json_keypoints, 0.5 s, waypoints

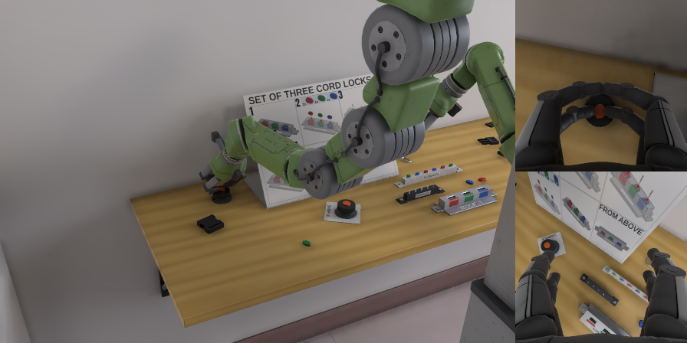R 522 -135 188, 44 39 -81, 67 -74 0, 126, tips 18 -74 147, 18 74 147, -18 74 147, -18 -74 147. L 673 350 38, 56 15 -81, 26 -97 0, 0, tips 18 8 130, 18 -4 131, -18 -16 130, -18 14 131. Base. Camera -571 665 801, 82 -28 -50, -33 -94 -1
{"right": {"points": [469.9, -181.6, 285.1, 473.3, -80.2, 188.0, 570.8, -189.0, 187.7], "thumb": [18.4, -73.8, 146.7], "index": [18.4, 73.7, 146.7], "middle": [-18.4, 73.7, 146.7], "ring": [-18.4, -73.7, 146.7]}, "left": {"points": [605.4, 332.4, 135.4, 675.4, 340.7, 37.8, 670.3, 360.0, 37.8], "thumb": [18.4, 8.1, 130.4], "index": [18.4, -4.4, 130.6], "middle": [-18.4, -16.3, 130.5], "ring": [-18.4, 13.7, 130.6]}, "base": [0.0, 0.0, 0.000]}

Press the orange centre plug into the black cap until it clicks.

{"right": {"points": [470.2, -181.4, 285.0, 473.6, -79.9, 187.9, 571.1, -188.7, 187.6], "index": [18.4, 73.6, 146.7], "middle": [-18.4, 73.6, 146.7]}, "left": {"points": [605.7, 332.4, 142.9, 675.9, 340.6, 45.4, 670.7, 360.0, 45.3], "thumb": [18.4, 6.1, 129.2], "index": [18.4, -0.9, 128.8], "middle": [-18.4, -12.2, 128.5], "ring": [-18.4, 8.9, 128.6]}, "base": [0.1, 0.0, 0.000]}
